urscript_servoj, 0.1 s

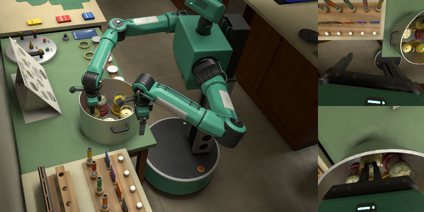R joints 91 -8 -101 59 -84 81 -116, 630 156 126, 0 0 -100, 4 -100 0, 13. L joints 143 76 -123 113 108 -103 35, 454 445 344, 0 0 -100, -1 -100 0, 110. Torso joints 587. Base. Camera 698 1337 1392, -24 -66 -71, -97 22 12
servoj([1.5894, -0.1398, -1.7555, 1.0341, -1.4610, 1.4172, -2.0222]) # right
rq_move(224) # right
servoj([2.4886, 1.3328, -2.1429, 1.9780, 1.8764, -1.7907, 0.6087]) # left
rq_move(0) # left
set_torso([0.587])
set_base([0.000, 0.000, 0.0000])

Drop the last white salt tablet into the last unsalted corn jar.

servoj([1.5877, -0.1406, -1.7563, 1.0312, -1.4611, 1.4168, -2.0242]) # right
rq_move(190) # right
set_base([0.000, 0.000, 0.0003])
